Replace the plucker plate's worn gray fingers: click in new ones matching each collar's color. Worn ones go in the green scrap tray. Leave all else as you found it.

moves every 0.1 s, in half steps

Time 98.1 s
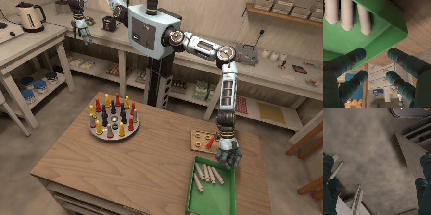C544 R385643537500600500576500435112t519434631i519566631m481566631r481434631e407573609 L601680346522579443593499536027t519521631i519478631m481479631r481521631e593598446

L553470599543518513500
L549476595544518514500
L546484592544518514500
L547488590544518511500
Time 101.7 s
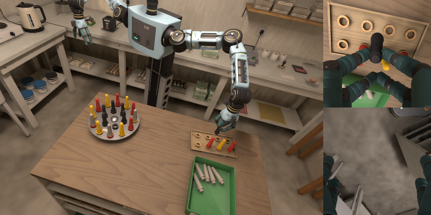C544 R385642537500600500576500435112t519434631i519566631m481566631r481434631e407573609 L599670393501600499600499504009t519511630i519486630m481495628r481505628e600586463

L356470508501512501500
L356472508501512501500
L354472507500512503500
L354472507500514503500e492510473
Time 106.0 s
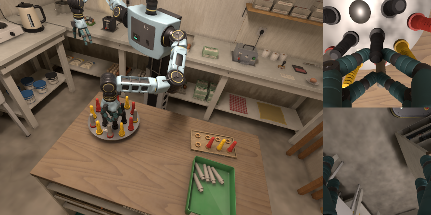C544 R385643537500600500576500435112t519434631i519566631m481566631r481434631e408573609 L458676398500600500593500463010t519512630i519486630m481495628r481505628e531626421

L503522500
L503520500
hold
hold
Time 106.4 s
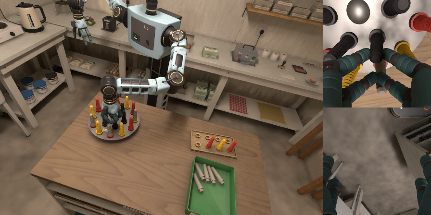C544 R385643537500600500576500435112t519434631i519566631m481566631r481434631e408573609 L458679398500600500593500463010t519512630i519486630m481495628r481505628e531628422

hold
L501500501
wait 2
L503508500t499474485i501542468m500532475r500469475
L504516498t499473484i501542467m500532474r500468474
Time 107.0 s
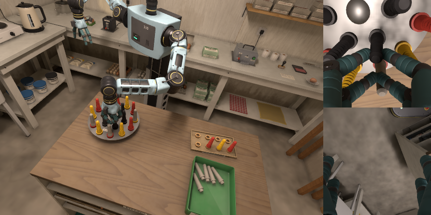C544 R385643537500600500576500435112t519434631i519566631m481566631r481434631e408573609 L458680398500600500593500463010t518512630i519486630m481495628r481505627e531628422

L504524498m500533474
L504530498t500473484i501543466m500533473
L504536496r500467473
L504540496t501470481i500543467m500534471r500466471
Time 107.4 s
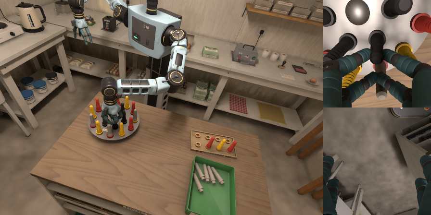C544 R385643538500600500576500435112t519434631i519566631m481566631r481434631e407573609 L458681398499600501593501463009t518512629i519487630m481495627r481505628e531628422

L504538493t500468479i500544464m500536468r500464468
Lt500466477i500547459m500538463r500462463
L504524496t500465475i500548456m500540460r500460460
L503512497i500549455m500540459r500460459
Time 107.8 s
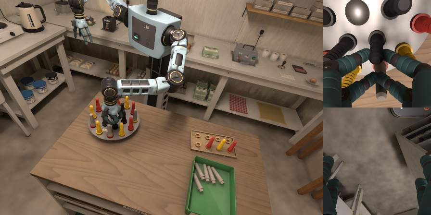C544 R386643538500600500576500435112t519434631i519566631m481566631r481434631e407573609 L459681398499600501593501463009t518511629i519486629m481496627r481505627e530628422

L501504499i500549454m500540458r500460458
L501498499t500472483i500542469m500534471r500466471
L503498500t500489496i500517493m500514493r500487493
Lt500501500i500499500m500499500r500501500
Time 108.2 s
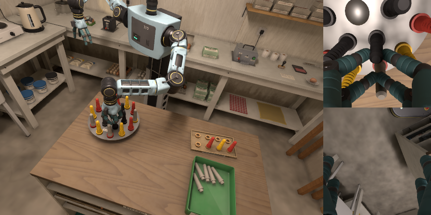C544 R385643537500600500576500435112t519434631i519566631m481566631r481434631e407573609 L459680398500600501593500463011t518512630i519485630m481495628r481505628e531628422

Lt500503500i500497500m500497500r500503500
Lt500504500i500496500m500495500r500504500
Lt500507500i500494500m500490501r500510501
Lt500507501i500493500m500489502r500511502
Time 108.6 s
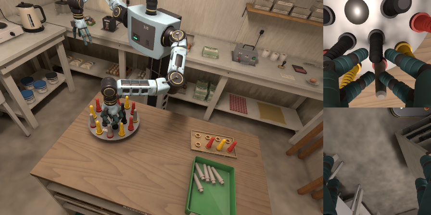C544 R385643537500600500576500435112t519434631i519566631m481566631r481434631e408573609 L459680397500600500593500463023t518519630i519479630m481487629r481513629e531628422

L501498501t500504501i500498500m500490502r500510502
Li500500501
Lm500496501r500504501
hold
hold
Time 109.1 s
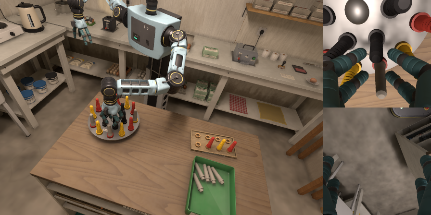C544 R385643537500600500576500435112t519434631i519566631m481566631r481434631e408573609 L459680397500600500593500463027t518521631i519478631m481480630r481520630e531628422

L503474500
L501448496500498500500
L499434480500486500500
L497440465500472500500
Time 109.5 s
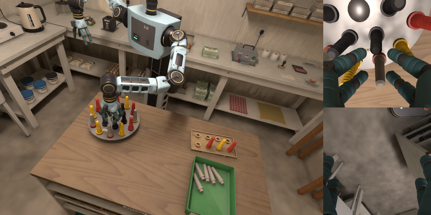C544 R385643537500600500576500435112t519434631i519566631m481566631r481434631e408573609 L458675397500600500593500464027t518521631i519478631m481479631r481521631e531626421

L497458453500460500500
L497476451500456500500
L497490453500456500500
L497498456500460500500
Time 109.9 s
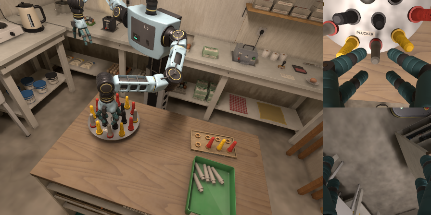C544 R385643537500600500576500435112t519434631i519566631m481566631r481434631e408573609 L457669389500600501599500487027t518521631i519478631m481479631r481521631e526623421

L499502463497466500500
L499506469497476500500
L499504480497486500500
hold
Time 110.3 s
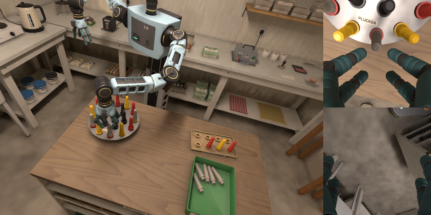C544 R385643537500600500576500435112t519434631i519566631m481566631r481434631e408573609 L457669383500600500600500503027t518521631i519478631m481479631r481521631e523622421

hold
hold
hold
L504518501
L504534501
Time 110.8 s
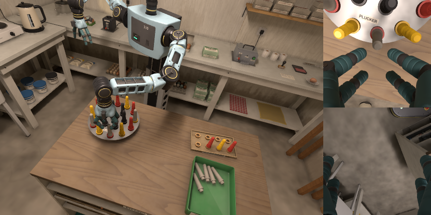C544 R385643537500600500576500435112t519434631i519566631m481566631r481434631e408573609 L456670382500600500600500504027t518521631i519478631m481479631r481521631e522622421

L504548501
L503550503t500495501i500506500m500505501r500495501
L503542503i500505499m500504500r500496500
L503528503t500493498i500513496m500512496r500488496
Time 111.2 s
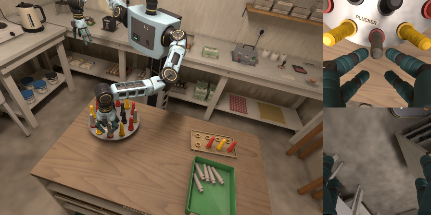C544 R385643537500600500576500435112t519434631i519566631m481566631r481434631e408573609 L457678382500600500600500504020t518518631i519482631m481482631r481518631e522625422

Lt500495500i500504500m500505500r500496500
Lt500496500i500498501m500503501r500497501
Lt500502501m500501502r500499502
Lt500499500i500501500m500501500r500498500
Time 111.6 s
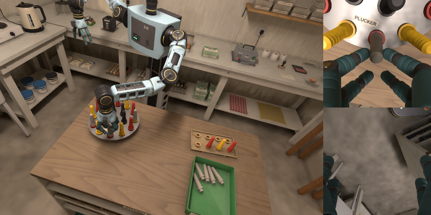C544 R385643537500600500576500435112t519434631i519566631m481566631r481434631e408573609 L457680383500600500600500504015t518514631i519483631m481487631r481513631e523626423

Lt500488495i500518493m500516493r500484493
Lt500477488i500533482m500530481r500471482
L501496501t500470481i500543469m500537470r500463470
L501486501t500471482i500541470m500533473r500468474
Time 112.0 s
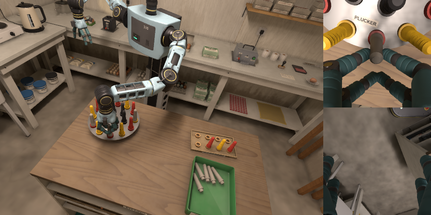C544 R385643537500600500576500435112t519434631i519566631m481566631r481434631e408573609 L457680383500600500600500504010t518512630i519486630m481495628r481505628e523626423

L501472501i500542469m500533473r500467473
L503452500t500471482i500542468
L522444494i500543467m500534472r500467472
L550438478
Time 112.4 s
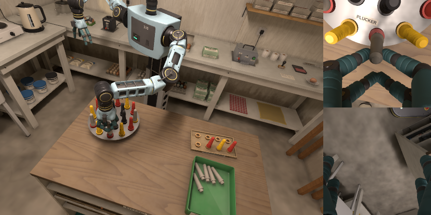C544 R385643537500600500576500435112t519434631i519566631m481566631r481434631e408573609 L457674382500600499600500504010t518512630i519486630m481496628r481505628e523623422

L582448462497498500500
L610466449490496499500
L625484442486494498500
L632494440481494496500
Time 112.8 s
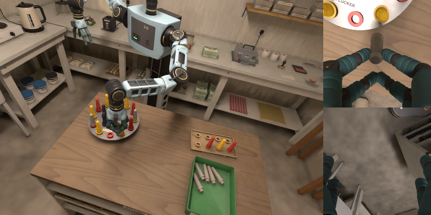C544 R385643537500600500576500435112t519434631i519566631m481566631r481434631e408573609 L472667375500600495600500506010t518512630i519486630m481496628r481505628e536621420

L632496440477494495500
L634498442474494495500
L632498443472492495500
L632500443470492494500
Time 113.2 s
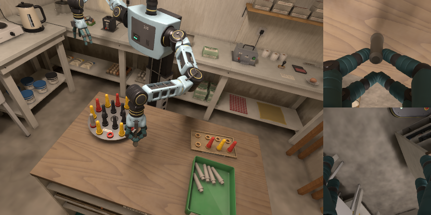C544 R385643537500600500576500435112t519434631i519566631m481566631r481434631e408573609 L494667364503598481600499510010t518512630i519486630m481496628r481505628e553620421

L632500443470490494500
L634500442467490494500
L632502443467490494500
L632504443467492494500
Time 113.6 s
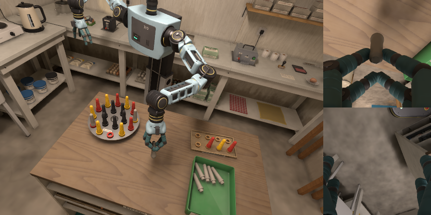C544 R385643537500600500576500435112t519434631i519566631m481566631r481434631e408573609 L516668353507593464599499516010t518512630i519486630m481496628r481505628e568616426

L631506444467492494500
L632508443469492495500
L632510443470492494500
L632512443472492495500
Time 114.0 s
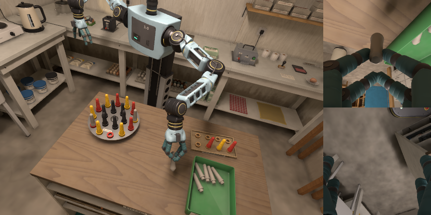C544 R385643537500600500576500435112t519434631i519566631m481566631r481434631e408573609 L538669343511585449598499520010t518512630i519486630m481496628r481505628e578612431

L630516443474492495500
L630522443476492497500
L628532445479494497500
L623546445
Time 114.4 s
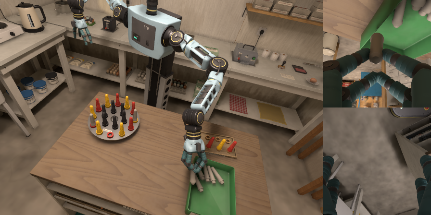C544 R385643537500600500576500435112t519434631i519566631m481566631r481434631e408573609 L559672333515577438597500524010t518512630i519486630m481496628r481505628e582610434

L614558448491498497500
L603566454
L579566465496498499500t500484493i500525487m500519488r500481488
L550564478t500501500i500499500m500499500r500499500
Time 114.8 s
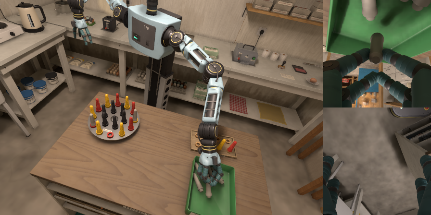C544 R385642537500600500576500435112t519434631i519566631m481566631r481434631e407573609 L577682324516575436597501525010t518512630i519485630m481495628r481505628e577616431

L524550492t500502500i500498500m500498500r500502500
Lt500504500i500496500m500497500r500504500
L500512503t500507500i500494500m500491501r500510501
Lt500508501i500493500m500489502r500511502
